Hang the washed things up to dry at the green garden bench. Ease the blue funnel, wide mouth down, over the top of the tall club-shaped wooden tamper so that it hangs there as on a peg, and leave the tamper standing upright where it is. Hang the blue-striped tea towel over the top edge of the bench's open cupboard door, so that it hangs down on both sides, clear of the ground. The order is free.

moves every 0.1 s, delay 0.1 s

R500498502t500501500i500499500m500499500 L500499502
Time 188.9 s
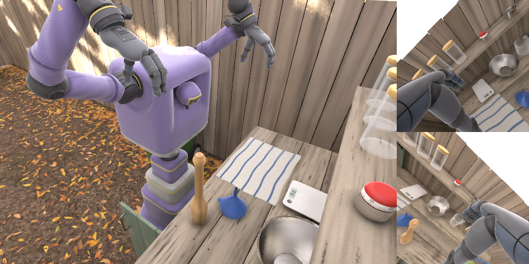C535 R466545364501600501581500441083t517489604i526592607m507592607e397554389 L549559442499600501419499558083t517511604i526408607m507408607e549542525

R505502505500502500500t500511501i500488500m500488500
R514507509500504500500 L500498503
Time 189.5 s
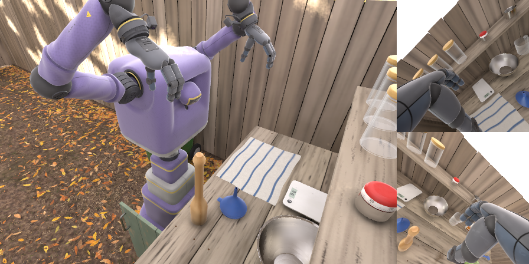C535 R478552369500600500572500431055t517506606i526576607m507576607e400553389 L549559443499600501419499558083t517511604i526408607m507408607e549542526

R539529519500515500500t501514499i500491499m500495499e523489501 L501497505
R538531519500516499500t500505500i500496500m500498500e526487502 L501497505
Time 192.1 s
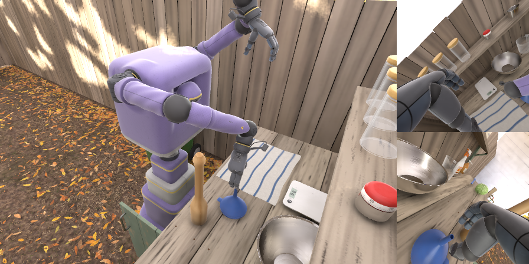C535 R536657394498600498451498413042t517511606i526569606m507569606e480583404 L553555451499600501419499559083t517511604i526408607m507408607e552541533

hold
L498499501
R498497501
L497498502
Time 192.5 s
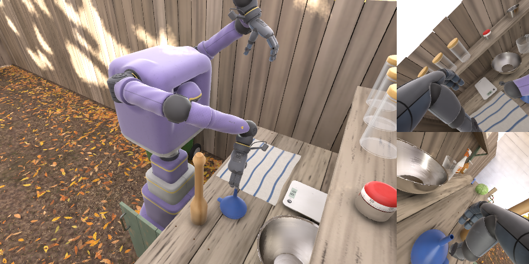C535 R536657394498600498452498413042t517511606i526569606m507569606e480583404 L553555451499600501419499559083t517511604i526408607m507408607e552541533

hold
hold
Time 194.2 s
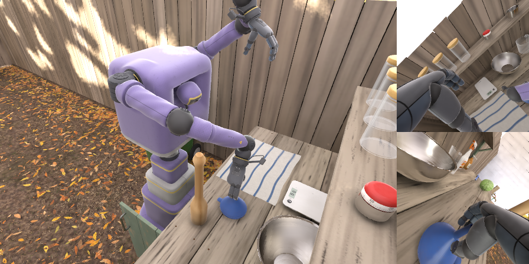C535 R536675393498600499451498413033t517516606i526564607m507564607e482597406 L553555451499600501419499559083t517511604i526408607m507408607e552541533

Rt500505500i500495500m500495500
Rt500504500i500495500m500495500
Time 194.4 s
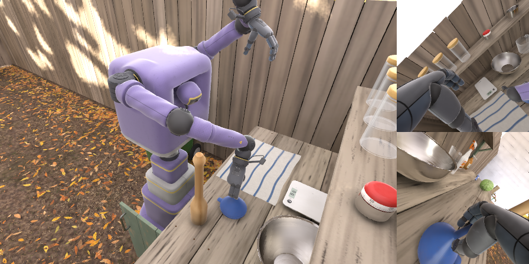C535 R536675393498600499451498413025t517519606i526560606m507560606e482597406 L553555451499600501419499559083t517511604i526408607m507408607e552541533

Rt500504500i500495500m500495500
Rt500504500i500495500m500495500
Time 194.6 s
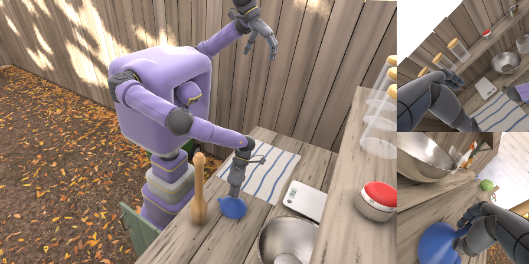C535 R536674393498600499451498413020t517522606i526557607m507557607e482597406 L553555451499600501419499559083t517511604i526408607m507408607e552541533

Rt500505500i500495500m500495500
Rt500505500i500495500m500495500
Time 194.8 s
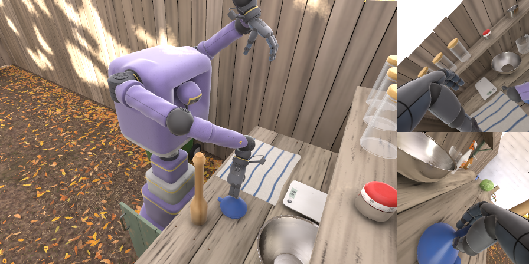C535 R536674393498600499451498413015t517524606i526554607m507554607e481597406 L553555451499600501419499559083t517511604i526408607m507408607e552541533

Rt500501500i500495500m500500499
Rt500502500i500499500m500499500
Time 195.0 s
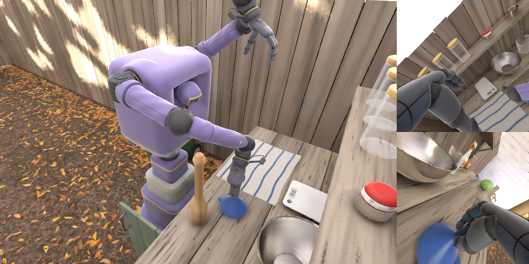C535 R536674393498600499451498413011t517525606i526552607m507552607e481597406 L553555451499600501419499559083t517511604i526408607m507408607e552541533

Rt500506498i500497498m500498499
Rt501511497i500495498m500497499
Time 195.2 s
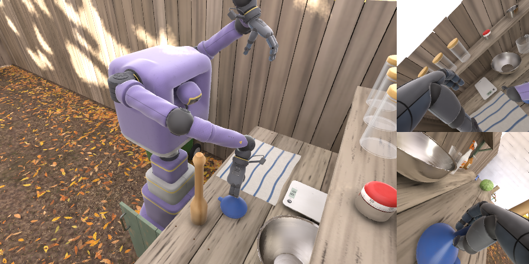C535 R536674393498600499451498413012t517525606i526552607m507552607e481597406 L553555451499600501419499559083t517511604i526408607m507408607e552541533

Rt501513496i500493497m500496498
Rt500511497
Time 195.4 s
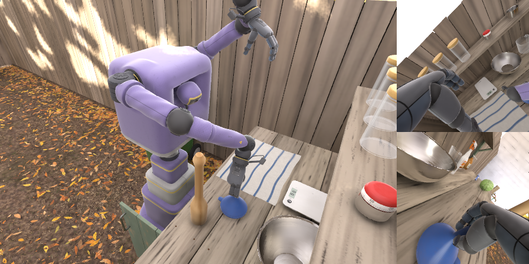C535 R536674393498600499451498413010t517526606i526552607m507552607e481597406 L553555451499600501419499559083t517511604i526408607m507408607e552541533

hold
Rt500507498i500495498m500497499
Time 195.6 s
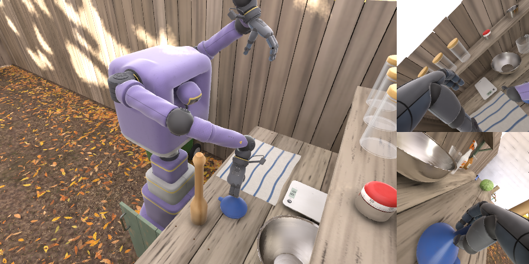C535 R536674393498600499451498413009t517527606i526552607m507552607e481597406 L553555451499600501419499559083t517511604i526408607m507408607e552541533

hold
hold
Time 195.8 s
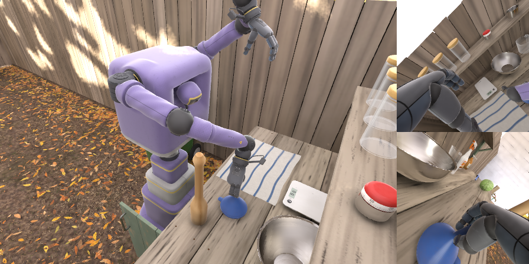C535 R536675393498600499451498413009t517527606i526551606m507551606e481597406 L553555451499600501419499559083t517511604i526408607m507408607e552541533

R499487501500499500500
R499474501
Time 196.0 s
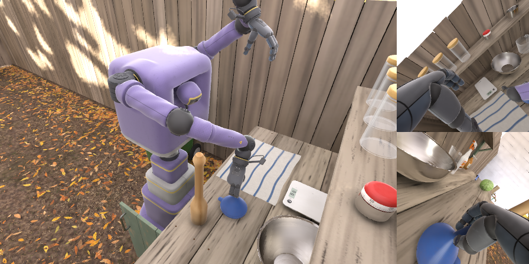C535 R536674394498600499451498413009t517526606i526551606m507551606e481597406 L553555451499600501419499559083t517511604i526408607m507408607e552541533

R499460500500498500500
R498452500500498500500
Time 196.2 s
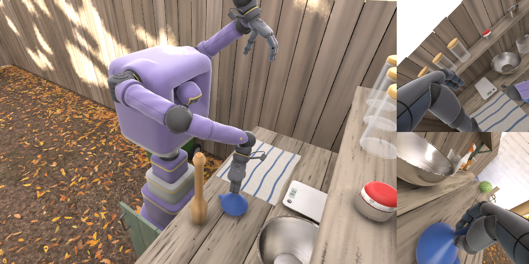C535 R536668394498600499452498412009t517526606i526551606m507551606e481594405 L553555451499600501419499559083t517511604i526408607m507408607e552541533

R498446500500498500500
R498444501500497500500
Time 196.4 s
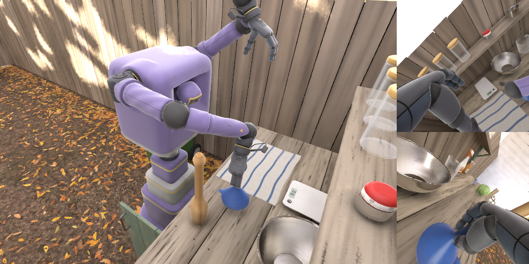C535 R536657393498600499454498411009t517526606i526551606m507551606e479588402 L553555451499600501419499559083t517511604i526408607m507408607e552541533

R498443501500497500500
R497443500500497500500e493469498
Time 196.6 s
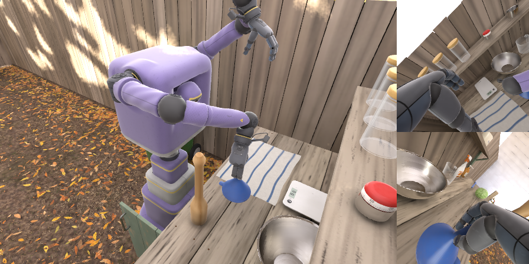C535 R536645393499600499456498410009t517526606i526551606m507551606e477581401 L553555451499600501419499559083t517511604i526408607m507408607e552541533

R497444500500496501500e491468500
R496444499500496500500e491462504
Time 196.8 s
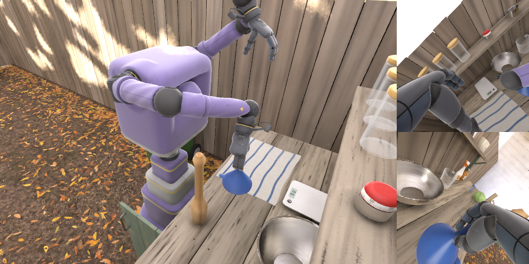C535 R535633393498600499458498409009t517526606i526551606m507551606e474575400 L553555451499600501419499559083t517511604i526408607m507408607e552541533

R495444499500496500500e489463505
R493443499500496500500e488463507
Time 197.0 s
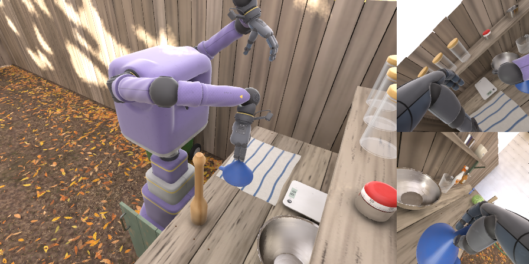C535 R535621393499600499461499408009t517526606i526551606m507551606e472567400 L553555451499600501419499559083t517511604i526408607m507408607e552541533

R491444498500496501500e486466507
R489444497500495500500e484468506
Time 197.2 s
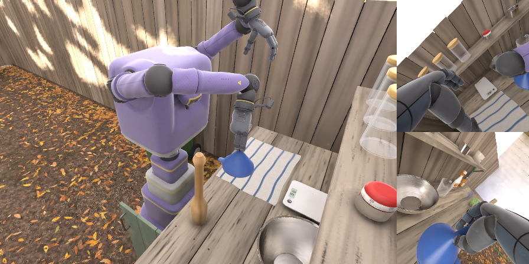C535 R533609393498600499464499407009t517526606i526551606m507551606e469558401 L553555451499600501419499559083t517511604i526408607m507408607e552541533

R485446495500494500500e479467506
R479449493500493500500e474470503
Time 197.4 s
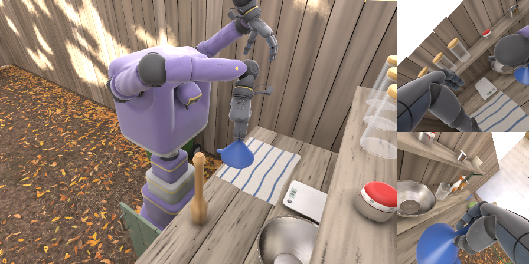C535 R531598392499600499468499405009t517526606i526551606m507551606e465551402 L553555451499600501419499559083t517511604i526408607m507408607e552541533

R471455491500492500500
R463463488500492500500
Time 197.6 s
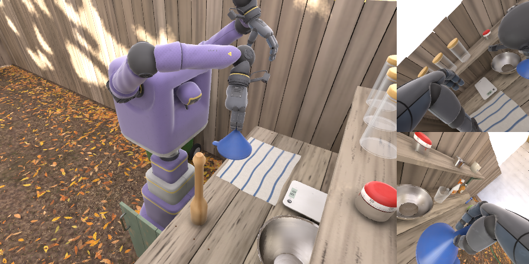C535 R526587390499600499474499404009t517526606i526551606m507551606e459544403 L553555451499600501419499559083t517511604i526408607m507408607e552541533

R456476485500493500500
R453489484500493500500t501510498i500494498
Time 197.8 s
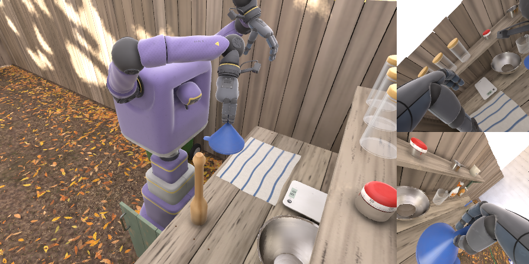C535 R518580387499600499479498402009t517526606i526551606m507551606e450541401 L553555451499600501419499559083t517511604i526408607m507408607e552541533

R457499486500494500500t501511497i500493497m500496498
R465503488500496500500e464505487
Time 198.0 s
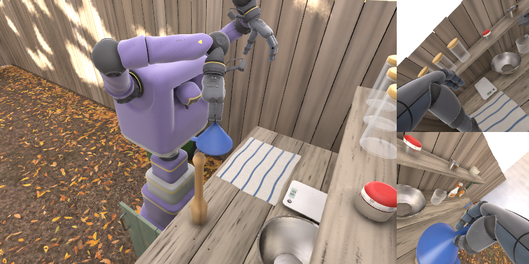C535 R508579383499600498484498401009t517527606i526552607m507552607e439541396 L553555451499600501419499559083t517511604i526408607m507408607e552541533

R476504493500498501500
R485502497
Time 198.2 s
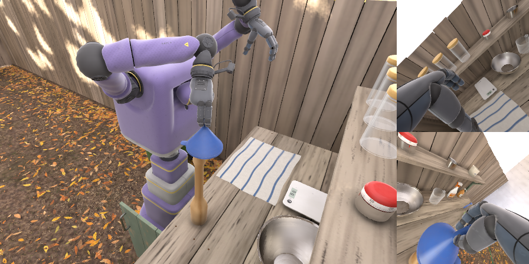C535 R501580381499600499487498401009t517527606i526551606m507551606e431542393 L553555451499600501419499559083t517511604i526408607m507408607e552541533

R493501499t501507498i500495498m500497499
R497499500500500500500
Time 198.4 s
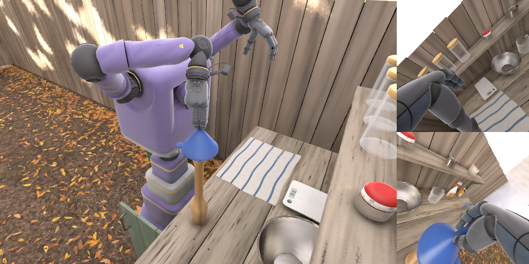C535 R498581380499600498487498401009t517527606i526551606m507551606e427542392 L553555451499600501419499559083t517511604i526408607m507408607e552541533

hold
Rt500508498 L499499502
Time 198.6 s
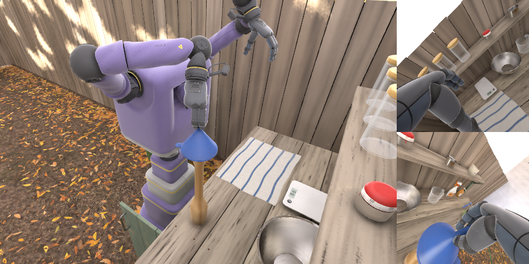C535 R498581380499600498487498401009t517526606i526551606m507551606e427543392 L553555451499600501419499559083t517511604i526408607m507408607e552541533

hold
hold
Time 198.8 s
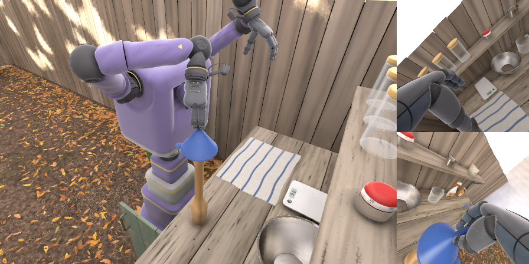C535 R498581380499600498487498401009t517526606i526551606m507551606e427543392 L553555451499600501419499559083t517511604i526408607m507408607e552541533

R500499502
R500499503
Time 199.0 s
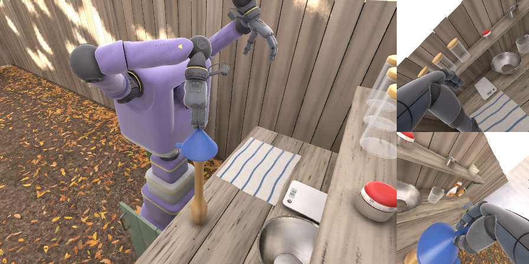C535 R498581380499600498487498401009t517526606i526551606m507551606e427543392 L553555451499600501419499559083t517511604i526408607m507408607e552541533

hold
hold
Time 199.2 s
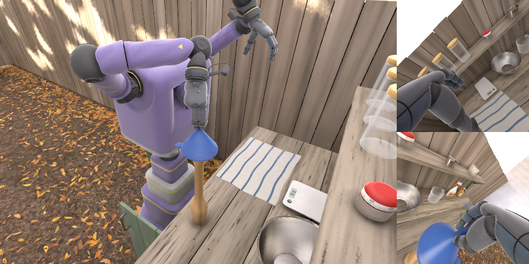C535 R498581380499600498487498401009t517526606i526551606m507551606e427543392 L553555451499600501419499559083t517511604i526408607m507408607e552541533

hold
R499507501
R499517501
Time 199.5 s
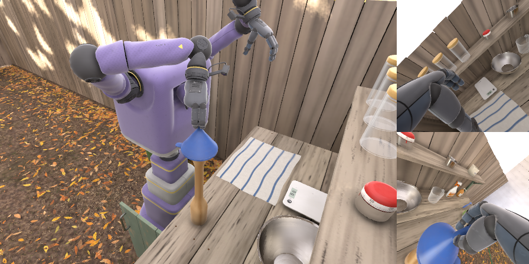C535 R498581380499600498487498401009t517526606i526551606m507551606e427543392 L553555451499600501419499559083t517511604i526408607m507408607e552541533

R498523502
R498523502
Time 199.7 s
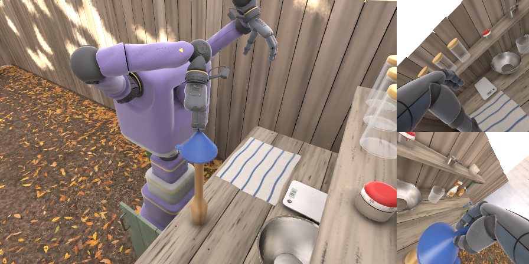C535 R498585380499600498487498401009t517526606i526551606m507551606e427544391 L553555451499600501419499559083t517511604i526408607m507408607e552541533

R499523501
R499521502
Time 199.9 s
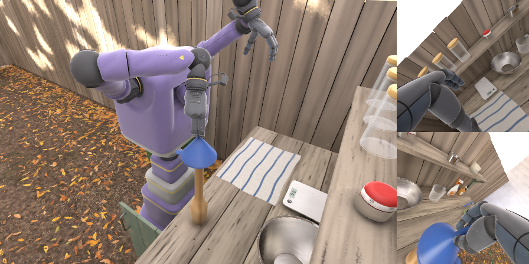C535 R498590380499600498487498401009t517526606i526551606m507551606e427546390 L553555451499600501419499559083t517511604i526408607m507408607e552541533

R499518502e503505498
R499515502
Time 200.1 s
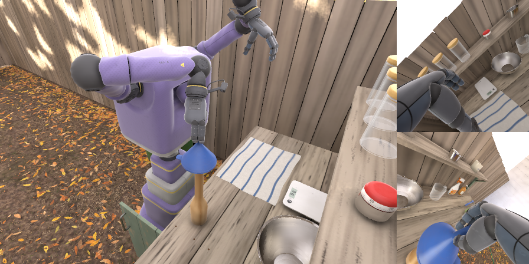C535 R498595380499600498487498401009t517526606i526551606m507551606e427548388 L553555451499600501419499559083t517511604i526408607m507408607e552541533

R499512502
R499510501
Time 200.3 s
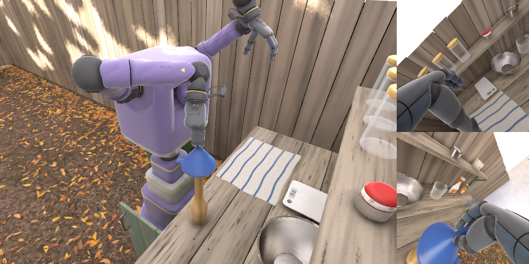C535 R498599380499600498487498401009t517526606i526551606m507551606e427549388 L553555451499600501419499559083t517511604i526408607m507408607e552541533

R499507501
R499504501t500506499i500496499m500498500
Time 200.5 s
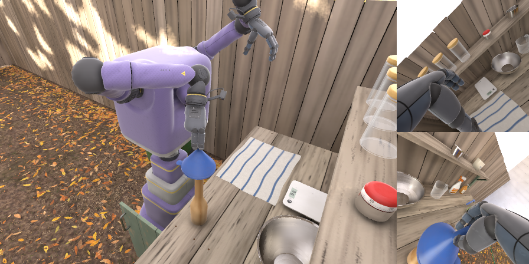C535 R498601380499600498487498401009t517526606i526551606m507551606e428550388 L553555451499600501419499559083t517511604i526408607m507408607e552541533

Rt500502500i500499500m500499500
Rt500499500i500501500m500501500
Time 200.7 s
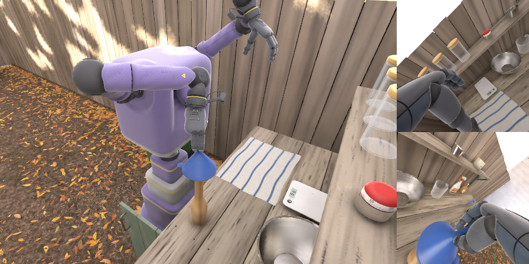C535 R498602380499600498487498401010t517526606i526551606m507551606e428550387 L553555451499600501419499559083t517511604i526408607m507408607e552541533

R500499502t500497500i500503500m500503500
Rt500495500i500505500m500505500
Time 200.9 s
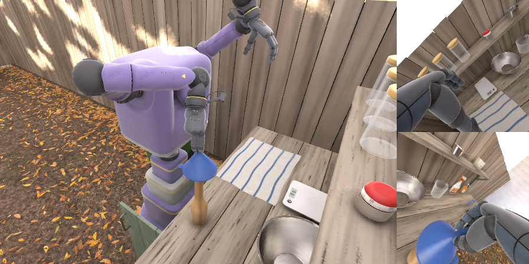C535 R498603380499600498487498401011t517525606i526552607m507552607e428551387 L553555451499600501419499559083t517511604i526408607m507408607e552541533

Rt500492499i500510499m500510499
Rt500495500i500508500m500508500
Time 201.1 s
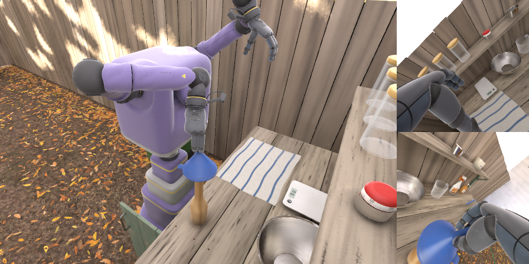C535 R498603380499600498487498401015t517523606i526554607m507554607e428551387 L553555451499600501419499559083t517511604i526408607m507408607e552541533

Ri500505500m500505500
hold
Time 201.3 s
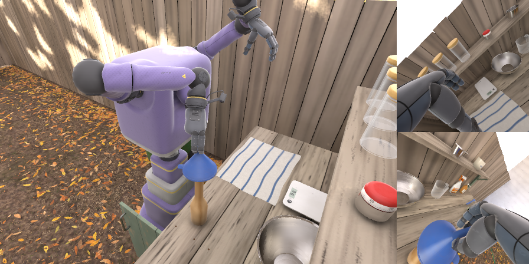C535 R498603380499600498487498401026t517519606i526560606m507560606e428551387 L553555451499600501419499559083t517511604i526408607m507408607e552541533

hold
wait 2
R499488502t500490499i500510500m500510500
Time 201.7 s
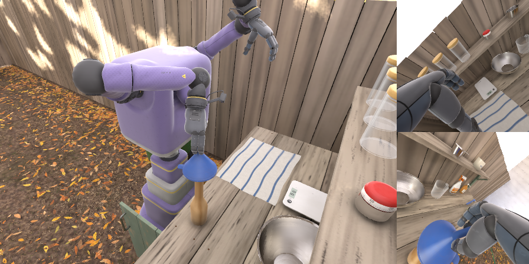C535 R498603380499600498487498401028t517518606i526562607m507562607e428551387 L553555451499600501419499559083t517511604i526408607m507408607e552541533

R499476502t500486499i500514500m500514500
R500468502i500513500m500513500
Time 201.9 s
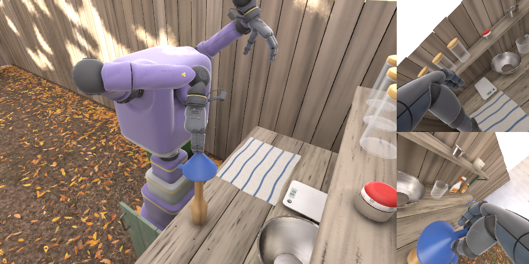C535 R498600380499600498487498401035t517515606i526566607m507566607e428550387 L553555451499600501419499559083t517511604i526408607m507408607e552541533

R502466504499499500500e501486508
R508472512499497500500t500497500e507486510
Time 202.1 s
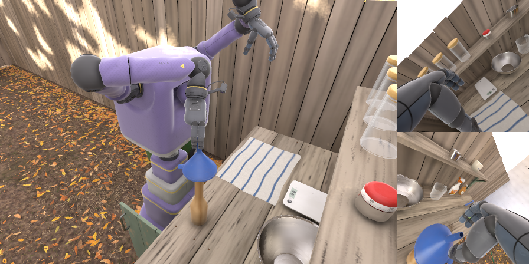C535 R498593380499600498487498401052t517506605i526574607m507574607e427548389 L553555451499600501419499559083t517511604i526408607m507408607e552541533

R515482522500494500500e514488510
R523495532500491500500e522492509
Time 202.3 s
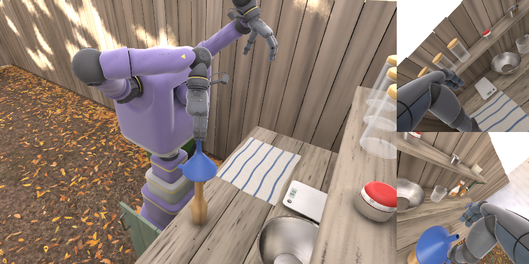C535 R500588383499600498490498400056t517505605i526576607m507576607e428545391 L553555451499600501419499559083t517511604i526408607m507408607e552541533

R528506538500489500500e529494510
R530516540501488500500e532498510
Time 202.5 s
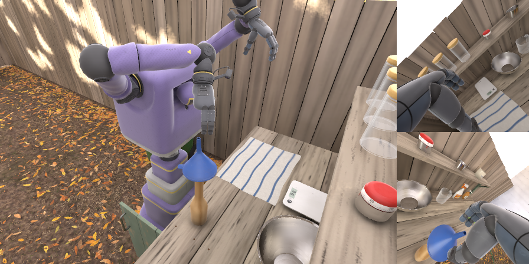C535 R506588390499600498498498400056t516504605i526576607m507576607e432543393 L553555451499600501419499559083t517511604i526408607m507408607e552541533

R530522538501489499500e533502509
R529528535500489499500e534506508
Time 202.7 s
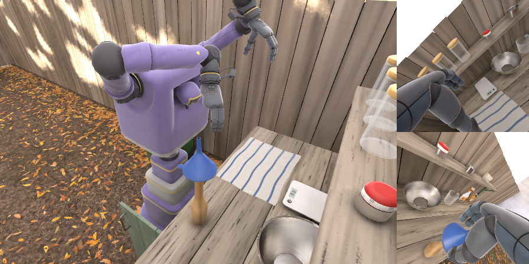C535 R513592399499600498507498400056t516504605i526576607m507576607e439542395 L553555451499600501419499559083t517511604i526408607m507408607e552541533

R527532532500489500500e535509508
R526535529501490500500e534512508
